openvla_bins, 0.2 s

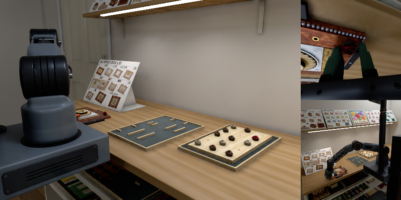R -476 49 1299, 10 88 47, -96 -5 29, 30. Base. Camera 1165, -1 -97 -22

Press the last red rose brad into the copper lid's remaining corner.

128 126 128 128 128 128 81 128 128 128
